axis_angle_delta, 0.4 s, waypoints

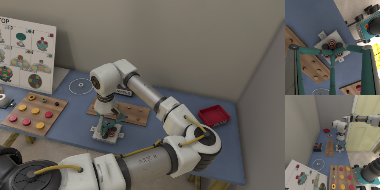R 458 -166 814, 0 0 -100, -49 87 0, 0, tips 0 -6 168, 7 4 167, -5 3 168. Base. Camera -39 -403 1573, 70 15 -70, 28 -96 8

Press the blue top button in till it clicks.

position: 0.0 0.0 -0.4; gripper: 0.0; thumb: 0.0 0.5 -0.2; index: -0.5 -0.2 -0.2; middle: 0.5 -0.3 -0.3
base: 0.0 0.0 0.0
